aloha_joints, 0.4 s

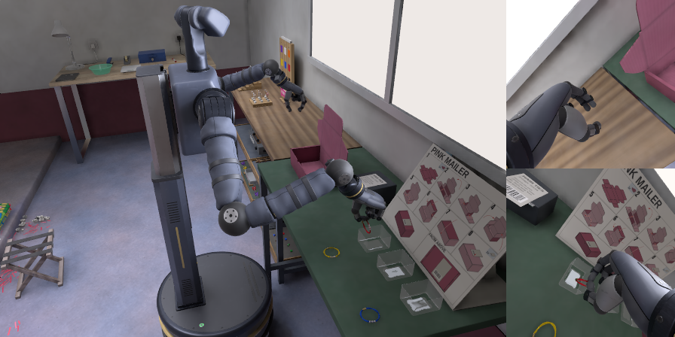R joints -7 48 25 107 53 -76 -2, 457 -494 883, 0 0 -100, 100 -1 0, 0, tips 18 39 107, 19 52 108, 6 44 65, -10 42 57, -22 41 52. L joints 34 62 -25 123 55 -81 33, 496 290 972, 0 0 -100, -99 16 0, 29, tips 15 -24 124, 23 -69 125, 7 -69 125, -10 -40 66, -22 -39 59. Torso joints 682. Base. Camera -56 -1360 1601, 18 86 -47, 97 -23 -6
[0.585, 1.075, -0.437, 2.150, 0.967, -1.416, 0.572, 0.30, 0.015, -0.024, 0.124, 0.023, -0.069, 0.125, 0.007, -0.069, 0.125, -0.010, -0.040, 0.066, -0.022, -0.039, 0.059, -0.114, 0.845, 0.429, 1.867, 0.927, -1.328, -0.040, 0.00, 0.018, 0.039, 0.107, 0.019, 0.052, 0.108, 0.006, 0.044, 0.065, -0.010, 0.042, 0.057, -0.022, 0.041, 0.052, 0.682, 0.000, 0.000, 0.000]

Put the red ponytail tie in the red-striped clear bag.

[0.587, 1.072, -0.439, 2.146, 0.966, -1.417, 0.569, 0.30, 0.015, -0.025, 0.124, 0.023, -0.068, 0.125, 0.006, -0.069, 0.125, -0.010, -0.040, 0.066, -0.022, -0.039, 0.059, -0.062, 0.848, 0.371, 1.826, 0.911, -1.310, -0.036, 0.00, 0.018, 0.044, 0.104, 0.020, 0.049, 0.106, 0.006, 0.044, 0.065, -0.010, 0.042, 0.057, -0.021, 0.041, 0.052, 0.682, 0.000, 0.000, 0.000]
